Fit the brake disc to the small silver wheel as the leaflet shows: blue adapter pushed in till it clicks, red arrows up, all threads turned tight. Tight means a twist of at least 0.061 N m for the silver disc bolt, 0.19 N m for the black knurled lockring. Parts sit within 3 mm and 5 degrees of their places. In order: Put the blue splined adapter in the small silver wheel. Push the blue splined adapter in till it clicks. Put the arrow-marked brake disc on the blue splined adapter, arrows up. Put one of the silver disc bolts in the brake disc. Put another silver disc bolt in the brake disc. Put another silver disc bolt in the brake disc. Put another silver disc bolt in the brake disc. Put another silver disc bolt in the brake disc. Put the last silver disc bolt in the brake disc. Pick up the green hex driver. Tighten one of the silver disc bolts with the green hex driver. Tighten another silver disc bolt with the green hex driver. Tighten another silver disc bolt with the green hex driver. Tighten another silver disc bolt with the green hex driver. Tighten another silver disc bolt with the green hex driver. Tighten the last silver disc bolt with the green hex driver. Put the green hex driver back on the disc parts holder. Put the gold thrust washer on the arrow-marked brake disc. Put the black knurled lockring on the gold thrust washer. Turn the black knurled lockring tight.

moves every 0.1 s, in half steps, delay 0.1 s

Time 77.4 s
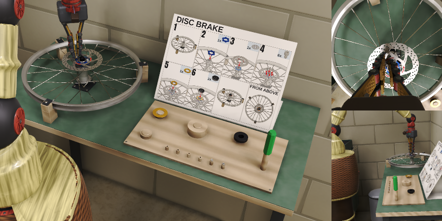C540 R429710582500600500595500531007e423578497

R500504498
hold
R502498498
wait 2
R502496498500500500510
R502496498500500500505
hold
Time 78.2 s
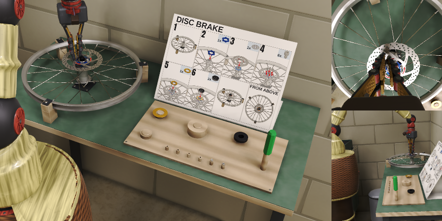C540 R429711582500600500595500531007e423578498

hold
hold
hold
hold
hold
R503482496
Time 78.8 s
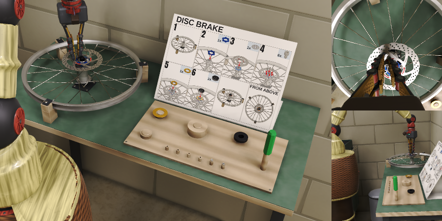C540 R429711582500600500595500531012e423578498

R506464491502500500504
R527452475502504500500
R552456451500510500500
R577476431500514500500
R591494420500516500500
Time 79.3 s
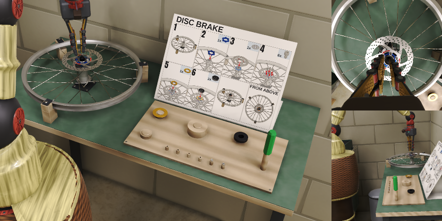C540 R436703576500600501596500527012e427570489

R599510411498518500500
R598514413498518500500
R596518413498518500500
R596518413498518500500
R597518411498518500500
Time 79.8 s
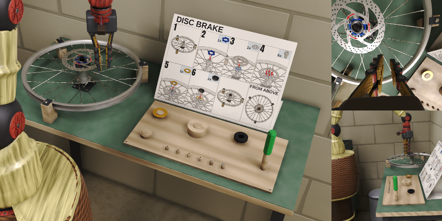C540 R460706555499600500599501512016e438566479

R596518413500518498500
R596518413500518498500
R596518413498518498500
R596520413498518498500
R596520415498518498500
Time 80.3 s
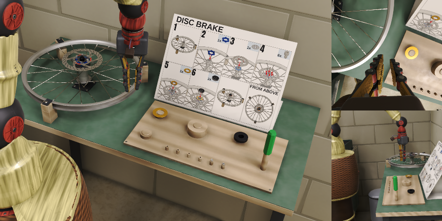C540 R483711536499600501600501498016e448565472

R596518413498518498500
R595518412498518498500
R595518412498518498500
R594518414498518498500
R596518415498518498500
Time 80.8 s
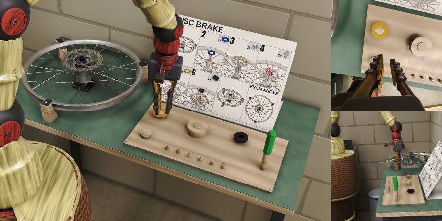C540 R507717514499600501598501482016e461567464

R596518413498518498500
R596518413498518498500
R592518414498518498500
R584516425498516498500
R571516437498514498500
